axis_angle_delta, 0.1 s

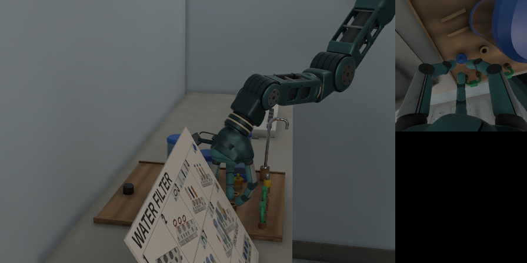R 324 531 69, -1 0 -100, -59 -81 1, 22, tips 0 -20 152, 17 10 153, -16 9 152. Base. Camera -17 1489 554, 38 -87 -31, -91 -41 1

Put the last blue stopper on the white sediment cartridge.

position: 0.2 -0.1 -0.3; rotation: 0.90 -0.44 0.00 0.5; gripper: 2.2; thumb: 0.0 0.1 -0.1; index: 0.0 0.0 0.0; middle: 0.0 0.0 0.0
base: 0.0 0.0 0.0
